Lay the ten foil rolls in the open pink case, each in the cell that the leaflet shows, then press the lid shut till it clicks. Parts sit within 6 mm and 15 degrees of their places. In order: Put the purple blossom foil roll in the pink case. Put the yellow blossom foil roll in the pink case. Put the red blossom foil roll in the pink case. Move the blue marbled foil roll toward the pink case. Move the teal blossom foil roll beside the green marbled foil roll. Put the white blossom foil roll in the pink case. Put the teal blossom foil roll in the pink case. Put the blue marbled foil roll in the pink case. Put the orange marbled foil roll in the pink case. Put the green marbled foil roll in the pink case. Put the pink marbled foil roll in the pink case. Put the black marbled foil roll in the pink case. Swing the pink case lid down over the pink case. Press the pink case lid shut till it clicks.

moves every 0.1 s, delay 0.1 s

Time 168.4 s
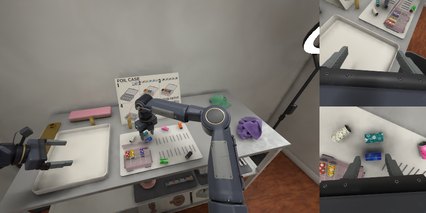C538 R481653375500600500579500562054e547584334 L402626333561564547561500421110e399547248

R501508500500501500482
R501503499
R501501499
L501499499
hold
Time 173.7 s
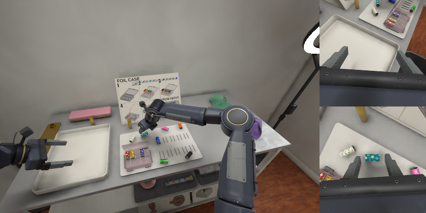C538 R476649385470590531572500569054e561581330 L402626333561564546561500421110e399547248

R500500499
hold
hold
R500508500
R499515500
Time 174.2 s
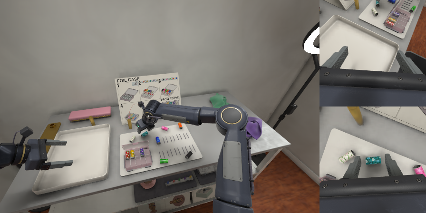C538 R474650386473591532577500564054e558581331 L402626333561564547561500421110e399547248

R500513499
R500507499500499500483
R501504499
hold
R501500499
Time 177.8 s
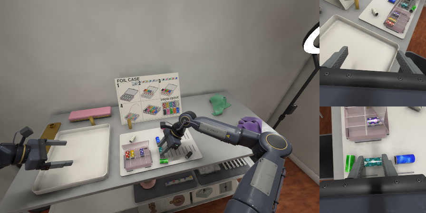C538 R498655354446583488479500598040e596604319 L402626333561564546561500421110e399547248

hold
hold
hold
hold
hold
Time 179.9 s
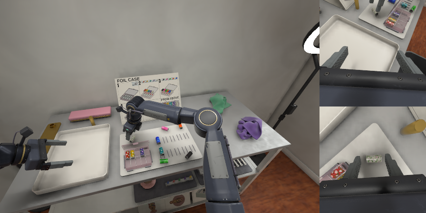C538 R457650376476597509535500593054e541588336 L402626333561564546561500421110e400547248

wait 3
R502508500500501500500
R502515501500502500500
R501513501
R501507500500501501482
R501504499
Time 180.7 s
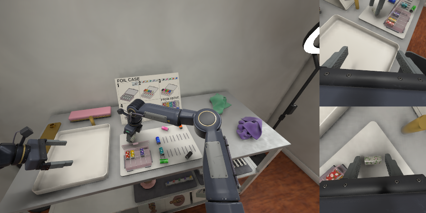C538 R458655377476597509537500593054e542590337 L402626333561564546561500421110e399547248

R501502499
hold
hold
hold
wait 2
R500490499
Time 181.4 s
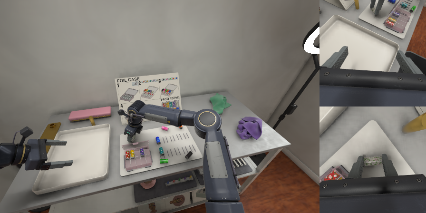C538 R458657377476597509538501593040e542591337 L402626333561564546561500421110e399547248

R503481499501499500500
R519478499501495502500e522494497
R537479498501491505500
R549482497502488507500
R553486493502486508500
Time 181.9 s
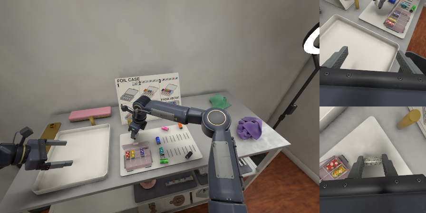C538 R465648376472596509531500595040e552588335 L402627333561564546561500421110e400547248

R547493486501486508500
R540497479500485509500
R529499470500485509500
R520499463500485508500
R512500455499485508500
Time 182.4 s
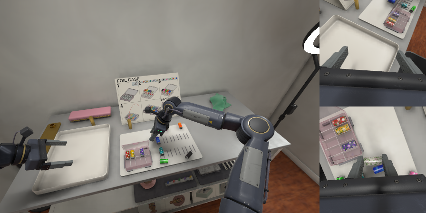C538 R488645367455590502505500600040e581590325 L402626333561564546561500421110e399547248

R504500452498485509500
R499500456498488507500e519516492
R498499464499491505500e512513495
R498499479499494503500e506507498
hold
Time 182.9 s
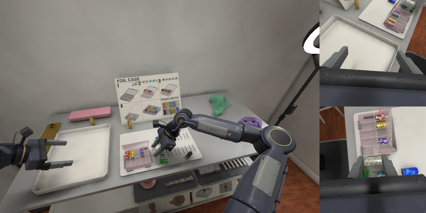C538 R490644344445583489481500598040e594596318 L402626333561564546561500421110e399547248

hold
hold
hold
hold
R491499498
R482498500
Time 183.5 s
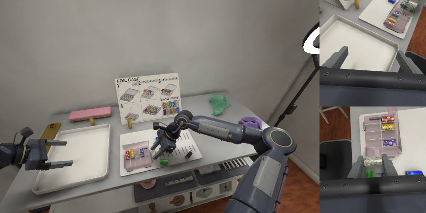C538 R490645342444582487478501598040e594597318 L402627333561564546561500421110e399547248

R481495513
R485493527
R489491535
R491491537
R493492532501501500500
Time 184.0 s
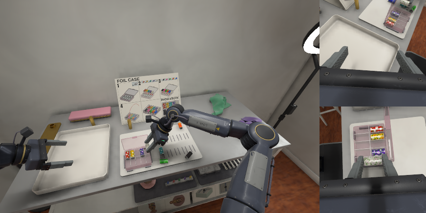C538 R482642353444582487478501598040e585597326 L402627333561564547561500421110e399547248

R494494525
R497497514
hold
hold
hold
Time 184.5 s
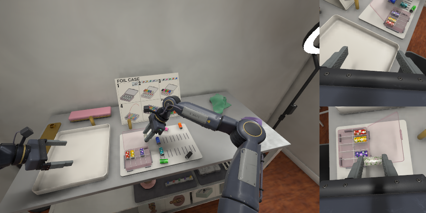C538 R479640364444582488479500598040e578598330 L402627333561564546561500421110e399547248

R500499499
hold
R501506490
R503522472
R504527466
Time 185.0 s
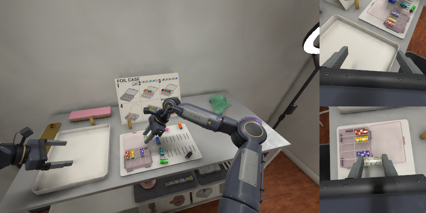C538 R479642361444582488479500598040e579598329 L402627333561564546561500421110e399547248

R502515480
hold
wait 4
R500499499
hold
hold
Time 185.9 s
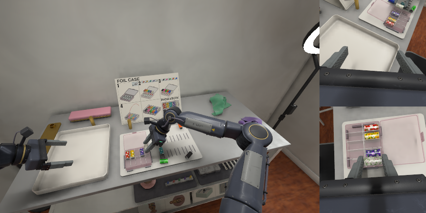C538 R480648354444582488479500598040e583600327 L402627333561564546561500421110e399547248

R500505499
R500511500500499499500
R500511500
R500507499500500500510
R501504499500500500509
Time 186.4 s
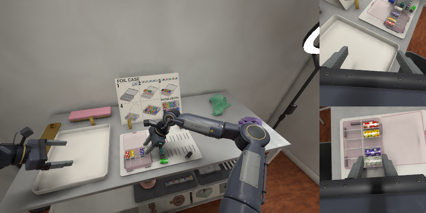C538 R479652354445583487478501598040e583601328 L402627333561564546561500421110e399547248

hold
hold
R500500499
hold
hold
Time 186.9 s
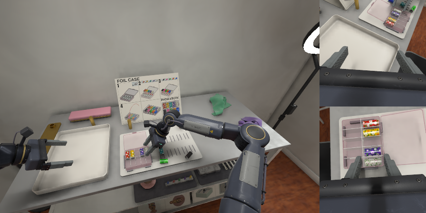C538 R480653354445583487478501598049e583602328 L402627333561564546561500421110e399547248

hold
hold
R523494500
R543490501501500499505
R545491501
R533495499
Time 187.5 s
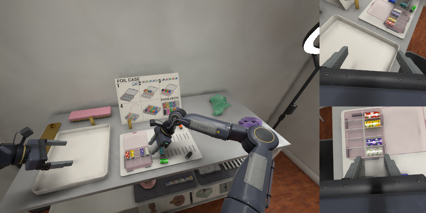C538 R489651354446583488478500598049e590601324 L402627333561564546561500421110e399547248

R519498500
hold
hold
hold
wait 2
R501508499500501500500
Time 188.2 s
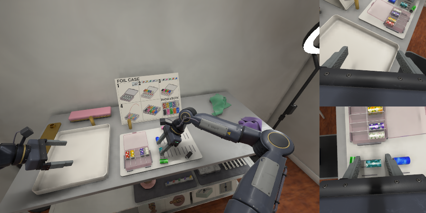C538 R498650354446583488478500598054e595600319 L402627333561564546561500421110e399547248

R502515499
R502513499
R501508500500501500482
R500504500
hold
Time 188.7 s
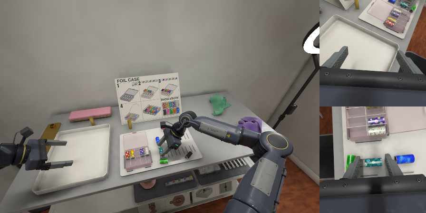C538 R498655354446583488479500598054e596603319 L402627333561564546561500421110e399547248

R500500499
hold
hold
hold
hold
R500490499
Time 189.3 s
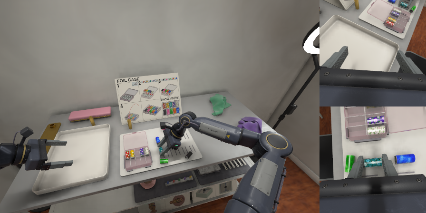C538 R498656354446583488480500598040e596603319 L402627333561564546561500421110e399547248

R497481498
R482479497
R464482496500499500500
R448489494500499501500
R442496493500499502500
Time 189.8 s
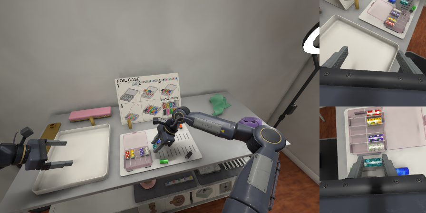C538 R487648353446583488479501598040e590599322 L402627333561564547561500421110e399547248

R450500493
R460502494500500502500
R479502496
R494500499
hold
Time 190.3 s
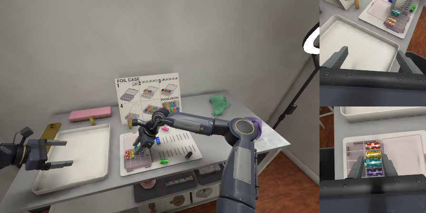C538 R467648351444582487478501598040e574598332 L402627333561564546561500421110e399547248

R501499499
R501501499
R501505499e500505501
R501510499e500509502
R501510499e500508502
R501508499500500500510
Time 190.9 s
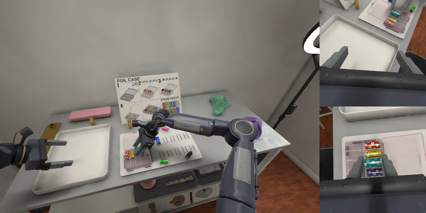C538 R467650351444582487478501598040e574600333 L402626333561564546561500421110e399547248

R500505499500500500508
R500502499
hold
hold
hold
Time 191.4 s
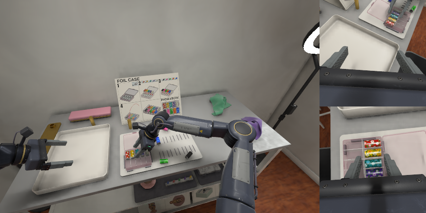C538 R467653351444582487478501598050e574602333 L402627333561564546561500421110e399547248

hold
hold
R512493508
R523487518500500500506
R532486526
R535490529
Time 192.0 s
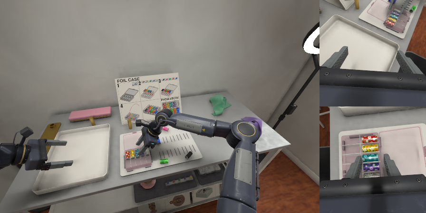C538 R472650355444582487478501598048e577601332 L402627333561564546561500421110e399547248

R537497530
R536503529500500501500
R531505524
R525504519
R513501510
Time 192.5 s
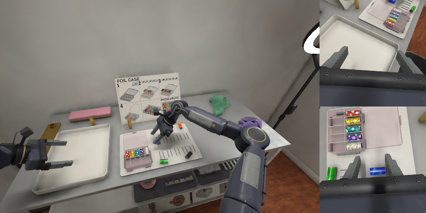C538 R490649370443581487478501598054e584605328 L402627333561564546561500421110e399547248

hold
hold
hold
hold
R500508498
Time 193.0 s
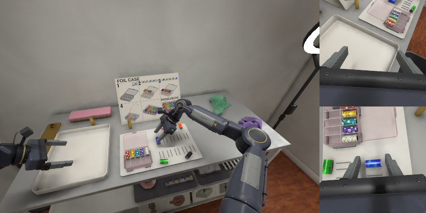C538 R494650373443581487478501598054e585606328 L402627333561564546561500421110e399547248

R500515497
R501513498
R501508499500500500482
R500504499
R500502499
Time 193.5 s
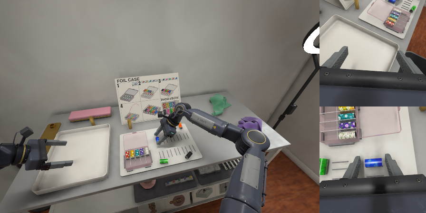C538 R494655372443581487478501598054e586608328 L402627333561564546561500421110e399547248

hold
hold
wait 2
R500490499
R499481496
R493479481501500499500
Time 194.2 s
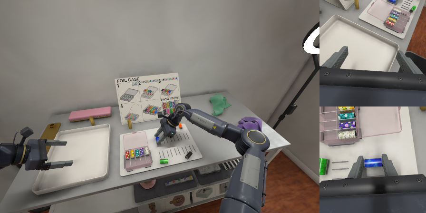C538 R494654372443581487478501598040e586608328 L402627333561564546561500421110e399547248

R486482464
R481488450500500498500
R479496444500500498500
R481501450500500498500
R485503461
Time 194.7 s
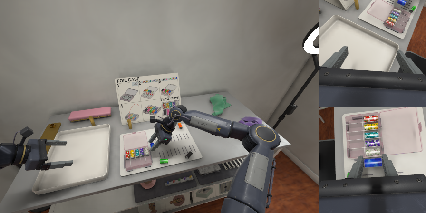C538 R485647352445583488479500598040e588598324 L402627333561564546561500421110e399547248

R492502478
R498500492500500500500
hold
hold
R500505500
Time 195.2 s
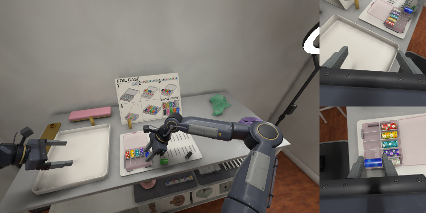C538 R481648342446584488479501598040e587594324 L402627333561564546561500421110e399547248

R500511500
R501511500
R501508500500500500510
R500504499500500500508
R500502499
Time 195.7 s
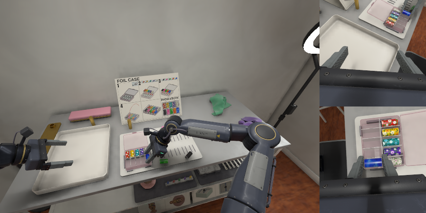C538 R481653342447584488479501598040e587597325 L402627333561564546561500421110e399547248

hold
hold
hold
hold
hold
R511491513500502500500
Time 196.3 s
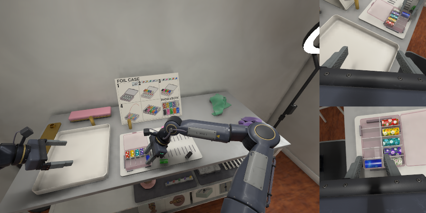C538 R481653342447584488479501598048e586597325 L402627333561564546561500421110e399547248

R521484527500504501506
R529483536500505502500
R532487540500506502500e514509492
R534492543500507502500
R534497543500506502500
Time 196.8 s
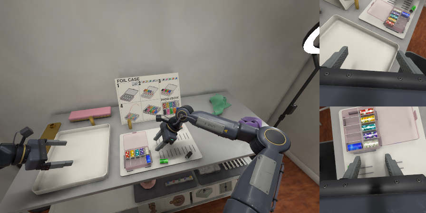C538 R495646359444582492487500599054e592598321 L402626333561564546561500421110e399547248

R534499543500506502500
R533500542500507501500
R534500543500507501500
R534500543500507502500
R533503542501507502500
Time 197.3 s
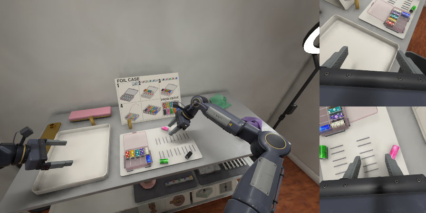C538 R514646383440580499500501600054e595603320 L402626333561564547561500421110e399547248

R532506541501506501500
R528508536500505501500
R522507528500504501500
R511504514501503500500
hold
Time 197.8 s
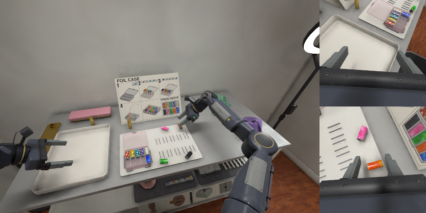C538 R529650401438578505509501600054e591609324 L402626333561564546561500421110e399547248

hold
hold
R500507498500498500500
R500514497500497500500
R500513497500498500500
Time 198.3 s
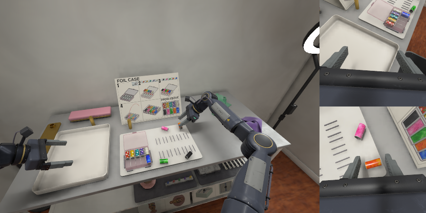C538 R529652402438579504508501600054e590610325 L402626333561564546561500421110e399547248

R500507498500499500482
R500503499
hold
R500500499
R500500499
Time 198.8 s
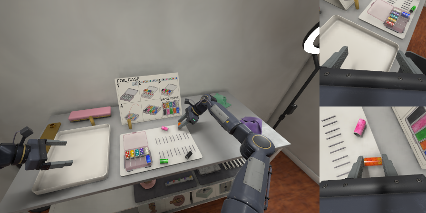C538 R529655401438579504506500600040e590613325 L402626333561564546561500421110e399547248

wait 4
R500491499
R498482497
R488477486500498500500
R477478473500496499500
R469482463500495498500
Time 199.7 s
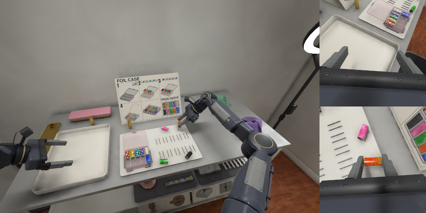C538 R527649399438579503505501600040e591609324 L402626333561564546561500421110e399547248

R464485457500495499500
R462491456500494499500
R462497455500494499500
R462499455500494499500
R462499454500494499500
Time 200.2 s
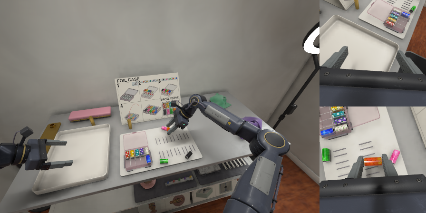C538 R507644377441581497495500600040e594602320 L402626333561564546561500421110e399547248

R462499455500494498500
R461500454500494498500
R461504455500494499500
R463507456500494499500
R469508463500495499500
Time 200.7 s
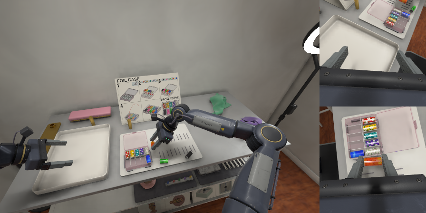C538 R486644353444583491484501599040e588596323 L402626333561564546561500421110e399547248

R477508471501496499500
R488504484
hold
R500499499
hold
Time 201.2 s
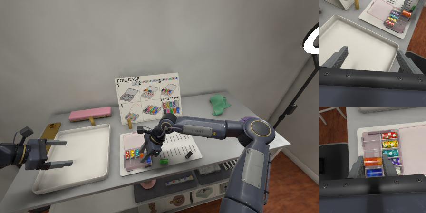C538 R475648340446584488479500598040e582593326 L402626333561564546561500421110e399547248

R501500499
R502505500
R502510500
R502511500
R501508500500500500510
R501504500500500500509
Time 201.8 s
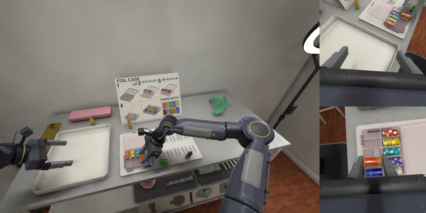C538 R476651341446583488479500598040e582595327 L402626333561564546561500421110e399547248

R500503499
hold
hold
hold
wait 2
R506494500500510500500
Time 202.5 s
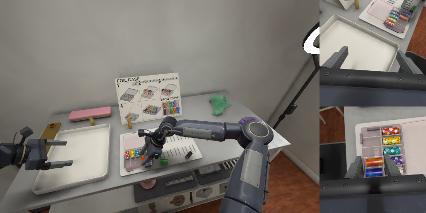C538 R476653341446584488479500598049e582596327 L402626333561564546561500421110e399547248

R511488501500522500505
R515488501500529500500
R518491501500533499500
R519495502500535499500e496449468
R519497502500536500500e488448467
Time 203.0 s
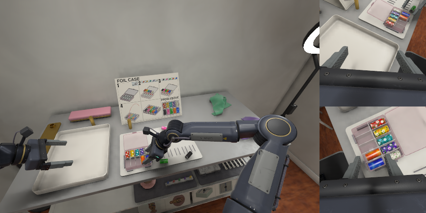C538 R482649341447584510519501598054e586579316 L402626333561564546561500421110e399547248

R520499501500536500500e480452468
R520499501500536499500
R520499501499536500500
R520500501499535500500
R521502501499536500500e484492500
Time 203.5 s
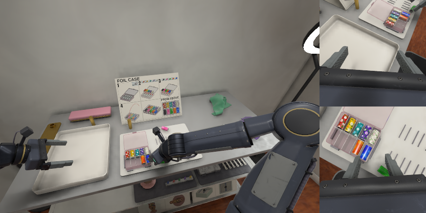C537 R492648342465584540576500565054e576555301 L402626333561564546561500421110e399547248

R521503500500536500500e485498507
R519503500500531500500e487500509
R514502499500523499500
R508501499499513499500
hold
